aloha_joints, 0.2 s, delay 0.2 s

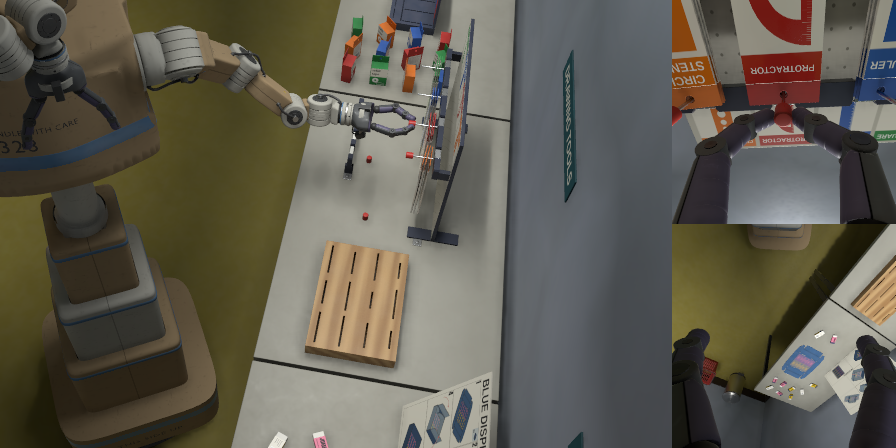R joints 155 -18 -124 50 62 107 -153, 252 49 702, 9 0 -100, 0 100 0, 126, tips 0 -74 146, 0 74 147. L joints -39 30 30 54 41 20 -21, 61 845 265, 50 87 4, -87 50 0, 12, tips 0 14 146, 0 -15 147. Torso joints 742. Base. Camera 1220 87 1729, -51 26 -82, 36 93 7
[-0.673, 0.522, 0.523, 0.942, 0.716, 0.351, -0.366, 0.09, 0.000, 0.014, 0.146, 0.000, -0.015, 0.147, 2.703, -0.320, -2.170, 0.867, 1.088, 1.875, -2.663, 1.00, 0.000, -0.074, 0.146, 0.000, 0.074, 0.147, 0.742, 0.000, 0.000, 0.000]

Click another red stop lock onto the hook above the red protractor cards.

[-0.661, 0.534, 0.526, 0.921, 0.707, 0.356, -0.363, 0.00, 0.000, 0.013, 0.145, 0.000, -0.014, 0.146, 2.703, -0.320, -2.170, 0.867, 1.088, 1.875, -2.663, 1.00, 0.000, -0.074, 0.146, 0.000, 0.074, 0.147, 0.742, 0.000, 0.000, 0.000]
